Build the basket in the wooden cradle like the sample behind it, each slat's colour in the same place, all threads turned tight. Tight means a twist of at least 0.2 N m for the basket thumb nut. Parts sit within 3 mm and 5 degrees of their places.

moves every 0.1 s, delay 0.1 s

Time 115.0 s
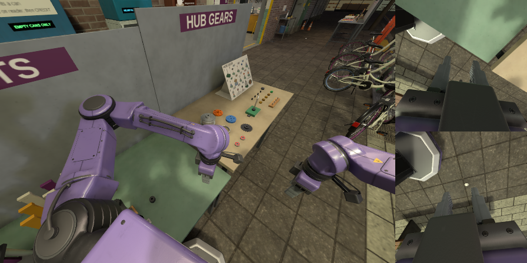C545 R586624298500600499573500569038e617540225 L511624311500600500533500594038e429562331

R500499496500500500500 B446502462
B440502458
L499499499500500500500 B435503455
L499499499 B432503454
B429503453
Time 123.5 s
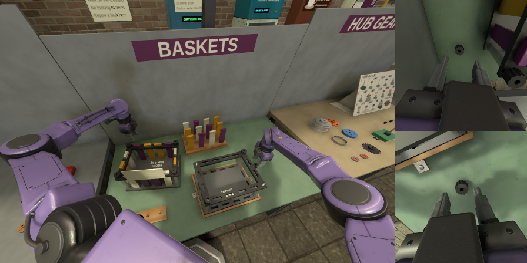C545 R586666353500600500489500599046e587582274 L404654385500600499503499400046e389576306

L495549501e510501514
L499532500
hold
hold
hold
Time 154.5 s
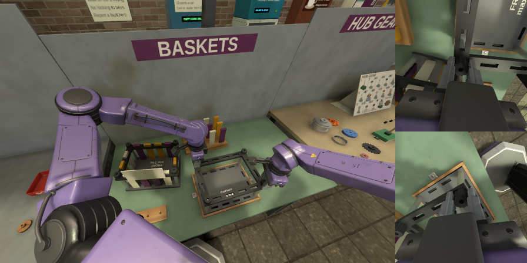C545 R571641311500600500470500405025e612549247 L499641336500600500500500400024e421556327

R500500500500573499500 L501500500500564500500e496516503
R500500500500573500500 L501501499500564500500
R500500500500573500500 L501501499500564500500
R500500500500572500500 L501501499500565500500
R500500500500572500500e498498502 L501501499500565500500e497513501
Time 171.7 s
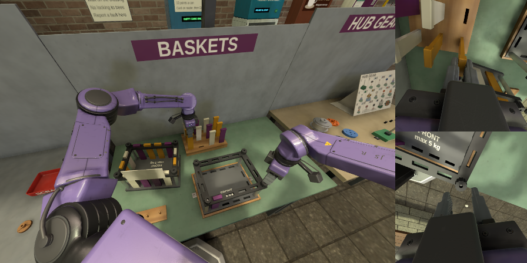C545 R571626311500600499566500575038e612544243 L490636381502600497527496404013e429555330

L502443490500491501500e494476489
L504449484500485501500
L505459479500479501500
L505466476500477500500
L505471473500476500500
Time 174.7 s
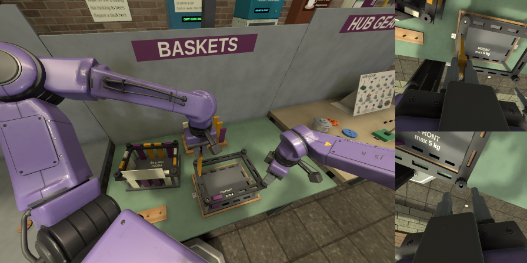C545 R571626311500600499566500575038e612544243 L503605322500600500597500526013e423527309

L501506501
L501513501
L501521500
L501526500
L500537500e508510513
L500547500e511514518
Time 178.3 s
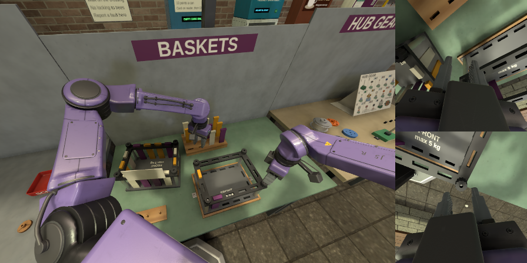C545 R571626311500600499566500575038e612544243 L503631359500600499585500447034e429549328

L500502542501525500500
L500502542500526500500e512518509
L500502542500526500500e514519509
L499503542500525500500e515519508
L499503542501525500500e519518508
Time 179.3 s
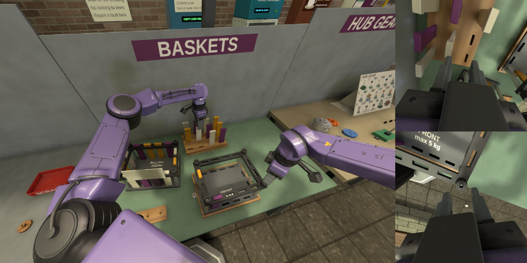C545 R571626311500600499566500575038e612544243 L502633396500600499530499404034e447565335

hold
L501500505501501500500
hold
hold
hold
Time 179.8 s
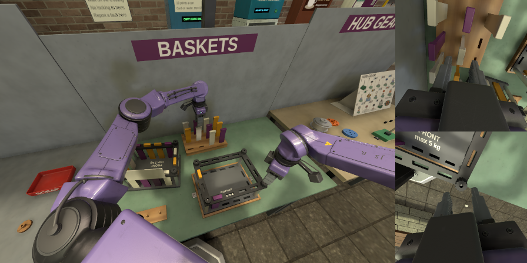C545 R571626311500600499566500575038e612544243 L503634400500600500527500404034e451567335

L500510500499500500500
L499520500498500499500
L499527499497500499500
L500526499
L500518500
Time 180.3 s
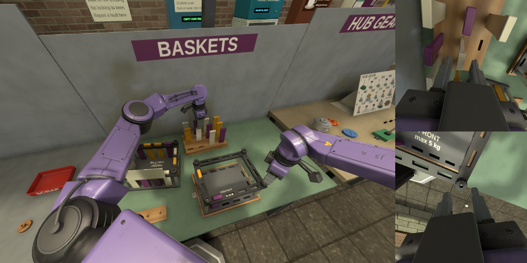C545 R571626311500600499566500575038e612544243 L502640400501600498527497404034e452570335

hold
hold
L500500499
L500500499500500500466
hold
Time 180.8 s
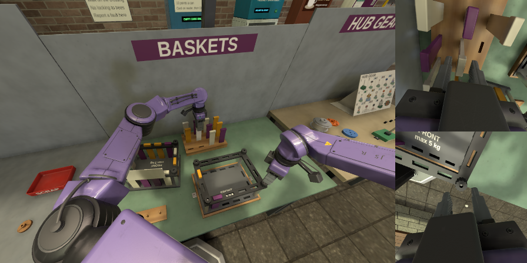C545 R571626311500600499566500575038e612544243 L503643400501600497527497404023e453572335

hold
hold
L500497500
L500486500
L500472500
L500458499
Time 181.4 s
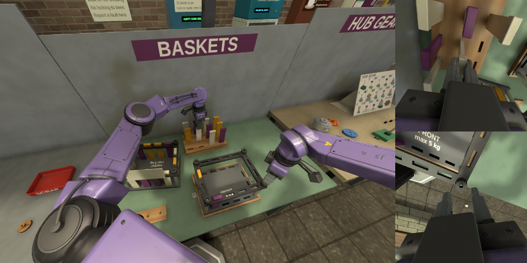C545 R571626311500600499566500575038e612544243 L503640400501600497527497404013e453570335

L502450496e495480498
L509452485
L517458472
L524467458501501501500
L527471448
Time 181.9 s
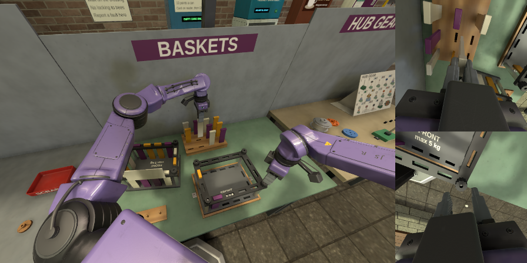C545 R571626311500600499566500575038e612544243 L507622393501600498527498404013e448560334

L525474441
L521474437500500500500e482474491
L513475436e479476490
L508474435e477477488
L500475435500500500500e475477486
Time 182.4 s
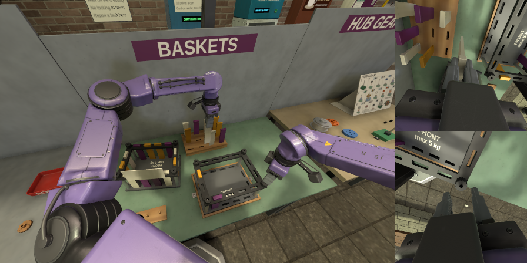C545 R571626311500600499566500575038e612544243 L514612371500600499526499404013e442551331

L494475434e474478485
L488477436e472480484
L485481440e474484485
L486493453
L489504468
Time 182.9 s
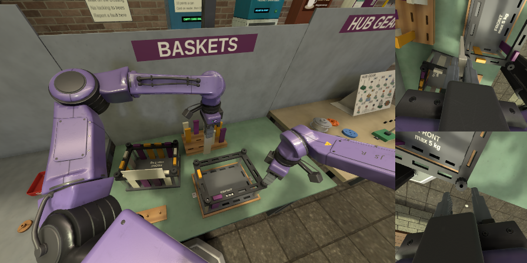C545 R571626311500600499566500575038e612544243 L511602343501600500526500404013e429541324

L494508483
hold
hold
hold
hold
L500507499
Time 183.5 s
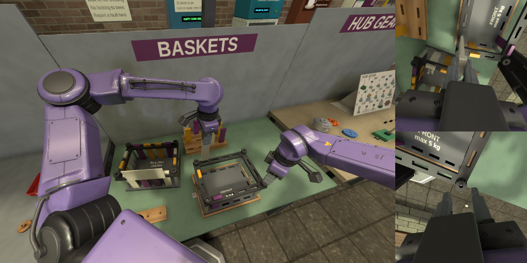C545 R571626311500600499566500575038e612544243 L509604339500600499526499404013e427541323

L500514499
L500521499
L500526500
L499536500501500500500e503516509
L500547500
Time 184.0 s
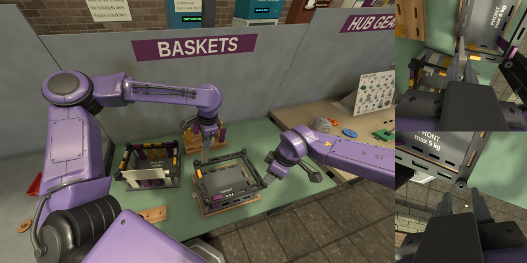C545 R571626311500600499566500575038e612544243 L509611339500600499526499404013e428544325

L500557499
L500560500
L500554500e507523511
L500544500e506520509
L500533499e505517507
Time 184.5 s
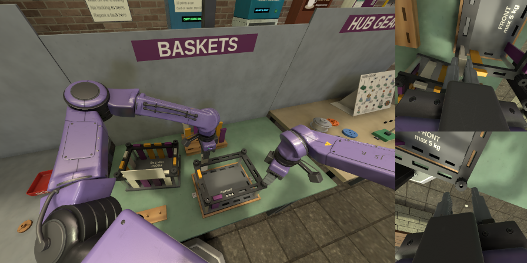C545 R571626311500600499566500575038e612544243 L509634339500600500526500403013e430553329

L500525499
L500516499
L500508500
hold
hold
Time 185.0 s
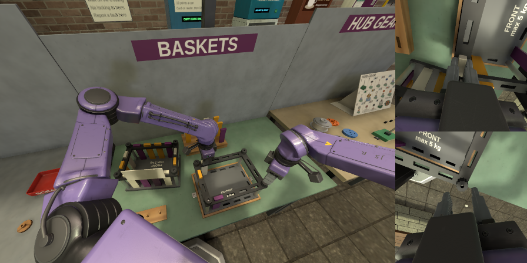C545 R571626311500600499566500575038e612544243 L509642339500600500526500404013e431556331

hold
R508497491 L499501501500501500517
R517494480 L499499501500501500521
R529490466 L498488503
R536487457 L497474507
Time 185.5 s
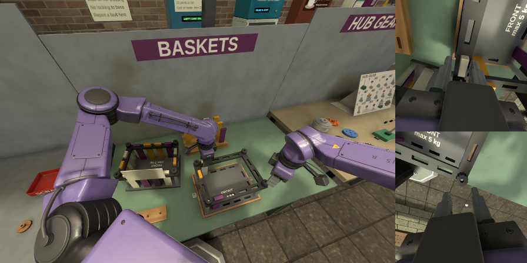C545 R576625305500600499566500575038e615543236 L509641339500600500526500403034e431556330

R541486451 L492467520
R540486451500500500500 L486469535500499500500e484495494
R535488458 L479480550e485504497
R527491467 L475491558e490509500
R517494480 L473500562e493511501
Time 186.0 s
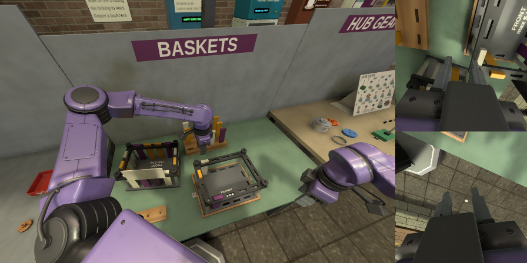C545 R591620288500600501566500575038e623545213 L503631354501600500526500404034e425555329

L473503562e498512503
L474504563e501512504
R501500499 L474505562e506513506
L474505562501499500500e510513507
L474505560
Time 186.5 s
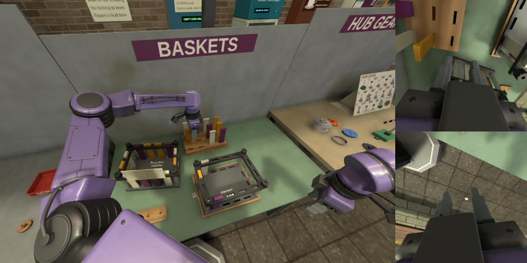C545 R593619285500600500566500575038e624546209 L494632376501600499526499404034e426559330

L477504553
L482503542
L489502527
hold
hold
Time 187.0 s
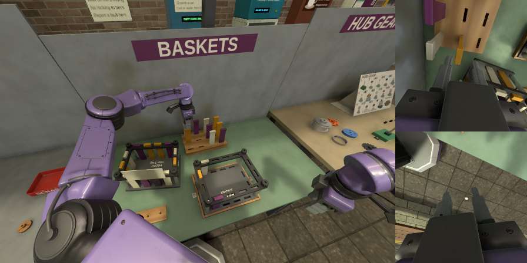C545 R593619285500600500566500575038e623546209 L486634395500600499527499404034e432563333

hold
hold
L501510500499500500500
L500520500
L500527500498500500500
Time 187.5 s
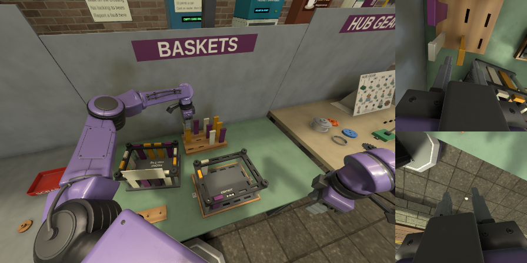C545 R593619285500600500566500575038e623546209 L486635395500600499527499404034e432564333

L500526500
L500518500
hold
hold
L500500499
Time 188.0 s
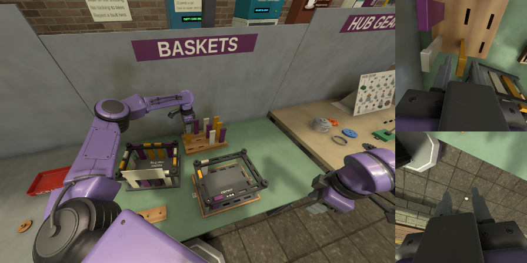C545 R593619285500600500566500575038e623546209 L486643395500600498527498404034e434567334

L500500499500500500466
hold
hold
hold
L500497500
L500486500e496497498
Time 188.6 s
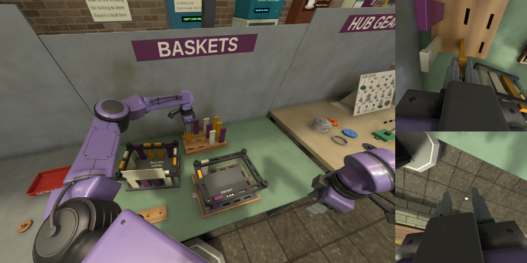C545 R593619285500600500566500575038e623546209 L486643395500600498527498404013e434567334

L500471500e495491497
L500455500e495485496
L501444498
L505439490
L511439480
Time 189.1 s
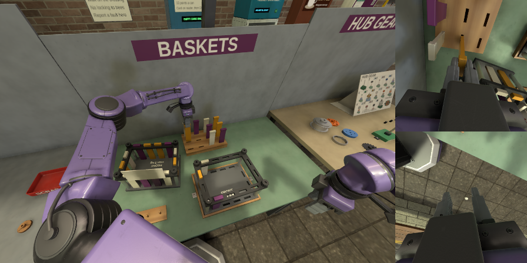C545 R593619285500600500566500575038e624546209 L486628395501600498527498404013e432561332

L517446467
L522455456500501500500e489476489
L526466447e488480489
L529474443e491482490
L531480440e495482491
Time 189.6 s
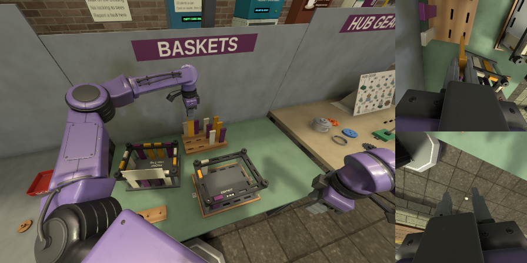C545 R593619285500600500566500575038e623546209 L494608380501600499527499404013e427550328

L532484439e500482492
L532486438e503482492
L532488437500500500500e507481492
L531488437e510481493
L531488437e514480493
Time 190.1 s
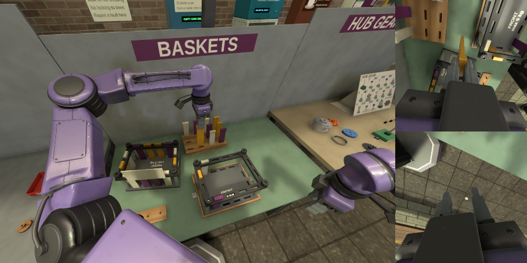C545 R593619285500600499566500575038e623546209 L506602355500600500526499404013e428543324

L532488437e518479493
L532488437e522478491
L532488437e525478490
L532489437500501500500e527478489
L532491438e530479488
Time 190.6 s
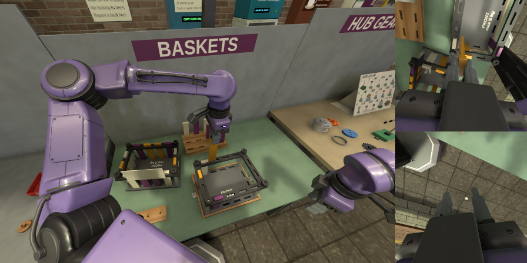C545 R593619285500600499566500575038e623546209 L519597329500600500527500404013e437534320

L531495438e533481488
L530504441e535485489
L527513446e535489491
L520523459e530496496
L513528474e522502501
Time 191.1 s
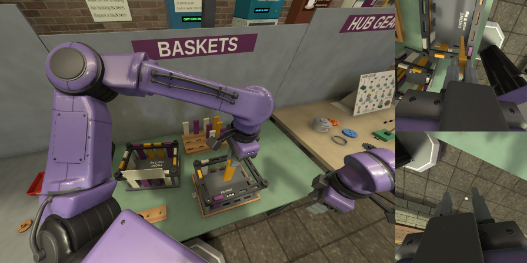C545 R593619285500600500566500575038e623546209 L530597308500600500526500403013e448528317

L506523487e513505503
hold
hold
L500501500
hold
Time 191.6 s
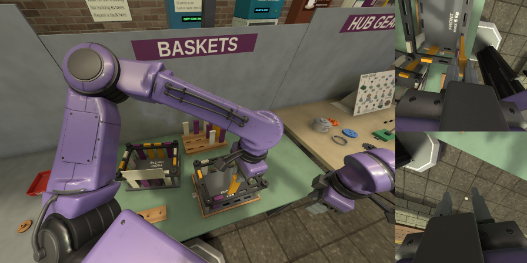C545 R593619285500600500566500575038e623546209 L534604300500600500526500403013e454528317

hold
L501506500
L501513500
L501521499
L501526499
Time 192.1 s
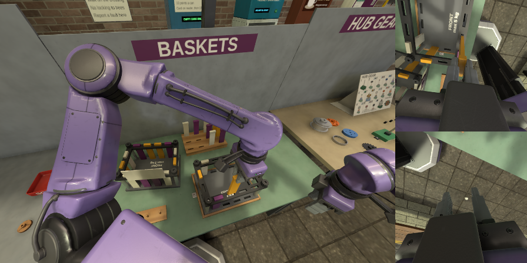C545 R593619285500600500566500575038e623546209 L534607301500600500526500403013e455529317

L500537500e511513509
L500547500e514518512
L500557500500500500500e518523514
L500560500e520524513
L500553500e518522510
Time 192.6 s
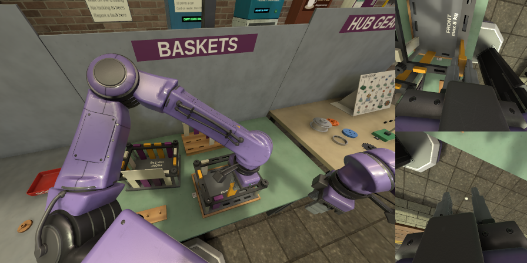C545 R593619285500600500566500575038e623546209 L534625301500600500526500403013e461537322

L500543499e515518508
L499532500
L499525499
L500516500
hold
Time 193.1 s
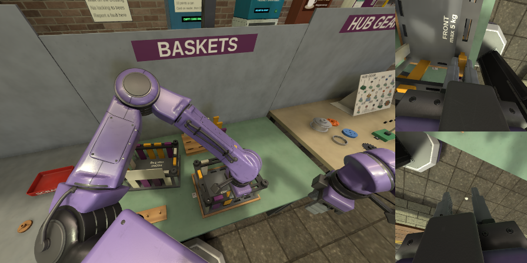C545 R593619285500600500566500575038e623546209 L534640301500600500526500403013e466542324

L500502500
hold
hold
L500500500500500500517
hold
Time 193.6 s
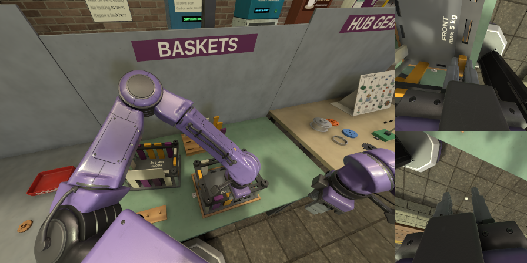C545 R593619285500600500566500575038e623546209 L534642300500600500526500403014e467543324

hold
hold
L499492502500500500504
L497480505
L492470515e476490500
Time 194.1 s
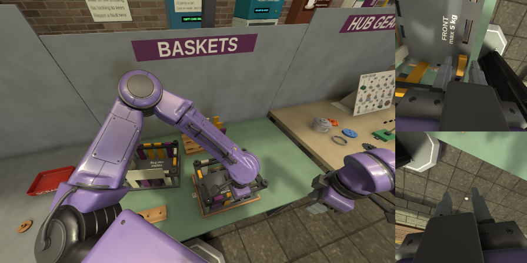C545 R593619285500600500566500575038e623546209 L534641301500600500526500403034e467543324

L485467529e465492503
L478473543e458498506
L473484554e456505508
L470494560501500501500e458510508
L470500563e461514508
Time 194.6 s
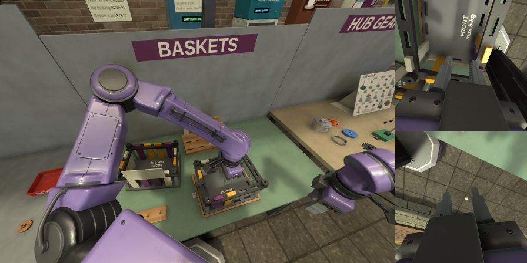C545 R593619285500600500566500575038e624546209 L526630318501600500526500403034e449541326

L470502563e465515506
L469503563e468515505
L469503562501499500500e471515504
L469503562e474515503
L469502562e479516503
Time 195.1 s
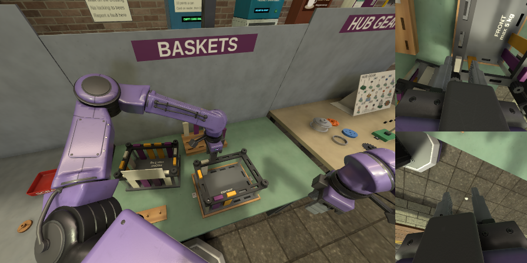C545 R593619285500600500566500575038e623546209 L514631344500600501526501404034e436548329

L469502562501500501500e483514502
L469502563e487515503
L470502563e492514503
L470503563e496515504
L470503563502499500500e500515505
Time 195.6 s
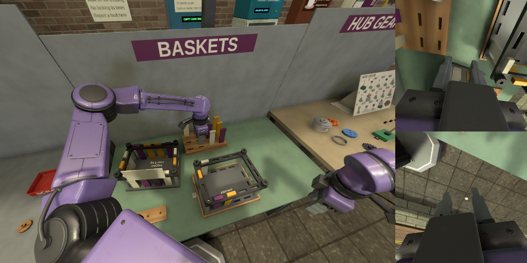C545 R593619285500600500566500575038e623546209 L501632370500600501526501404034e431554330

L469503562e504515506
L470502562e509515507
L470502562e514517508
L471502562
L473502557
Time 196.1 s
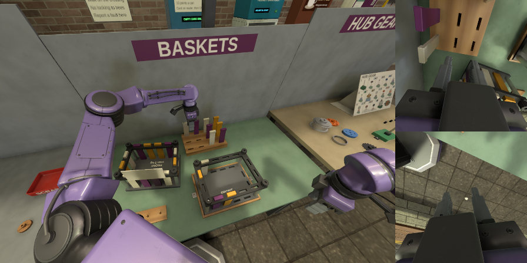C545 R593619285500600500566500575038e623546209 L488633396500600502527502404034e435561333

L477502549
L484501535
hold
hold
L501499502
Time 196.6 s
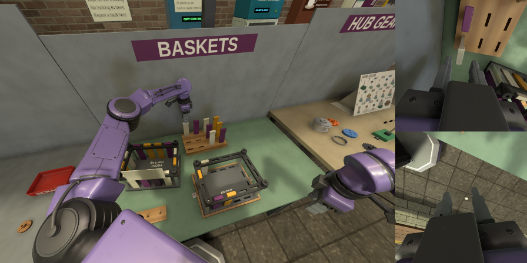C545 R593619285500600500566500575038e623546209 L482634409500600502527502404034e443566335

hold
hold
L500510501
L500520501
L499527501
L500526501
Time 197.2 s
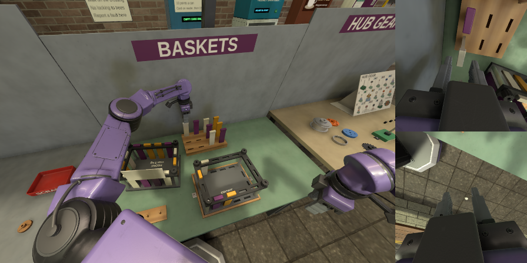C545 R593619285500600500566500575038e623546209 L482637410500600503527503404034e444569335

L500518500
hold
hold
hold
hold
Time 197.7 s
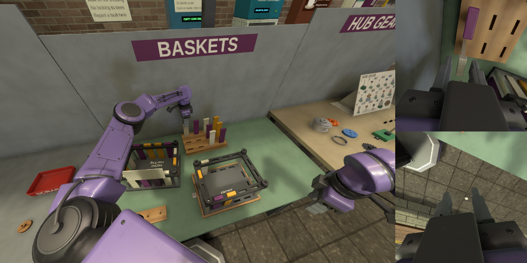C545 R593619285500600500566500575038e623546209 L482643410500600503527503404034e444571335

L500500500500500500466
hold
hold
hold
L500492501
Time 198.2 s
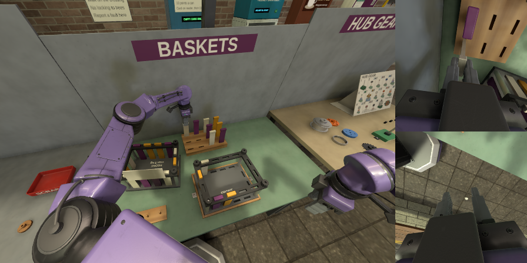C545 R593619285500600500566500575038e623546209 L482643410500600502527502404013e444571335

L500479501
L500462500e494485498
L500449499501501501500
L502442492501504501500
L505442481501508500500
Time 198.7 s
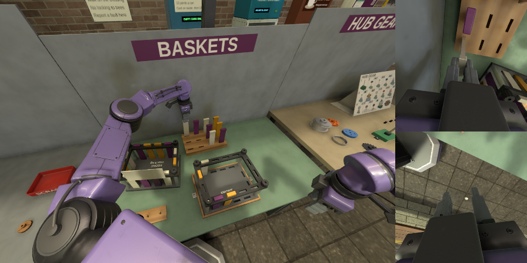C545 R593619285500600500566500575038e623546209 L482634410500600502527502404013e443567335

L507448468500513500500
L510458458500518500500
L511466452500522500500e466480487
L512473449500524500500e467486487
L513477448500524500500e470490487
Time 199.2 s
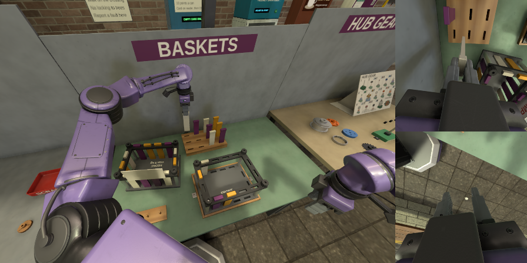C545 R593619285500600500566500575038e623546209 L485612396500600504505504400013e429553329

L514480446499524500500
L514482445499524500500
L514483445499524500500
L514483445500524500500
L514484445500524500500
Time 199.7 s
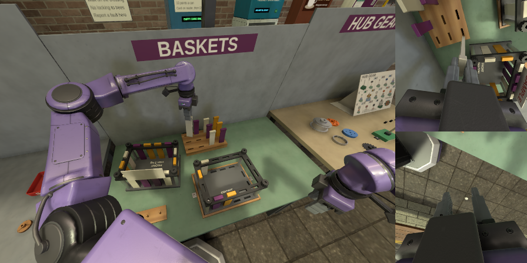C545 R593619285500600500566500575038e623546209 L491604374501600505471505404013e419549324

L514484445500524500500e488496492
L514484444499525500500e491496494
L514483445499525500500e494495494
L514483445499524500500e496493494
L514484445500524500500e499492495
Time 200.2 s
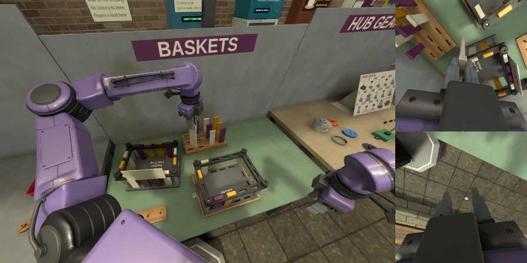C545 R593619285500600500566500575038e623546209 L496597351503600504441505420013e415547321

L514484444500524500500
L514485444500524500500
L514486444499524500500
L514490444499524500500
L514497443499524500500
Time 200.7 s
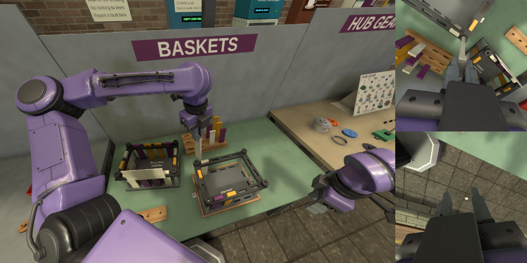C545 R593619285500600500566500575038e623546209 L502591329504600504417506444013e417543319

L514509446499523500500e512497504
L512524452499521500500e513504509
L509535463499517500500
L506539477499511499500
L503533488
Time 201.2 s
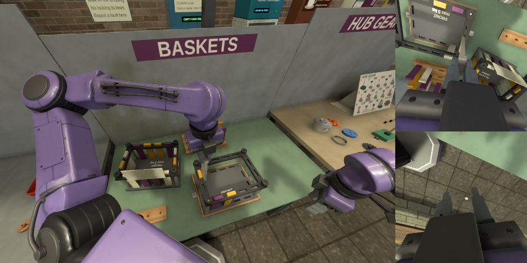C545 R593619285500600500566500575038e623546209 L507597310505600502405505470013e421543322

L501520495
hold
L500502499
hold
hold
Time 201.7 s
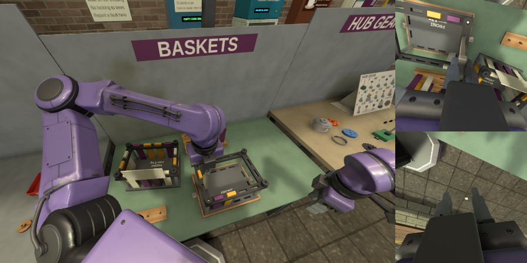C545 R593619285500600500566500575038e623546209 L507604307506600501404506473013e422545323

L499504500500500502500
L499509500499500503500
L499512500
L500512500
L499512500
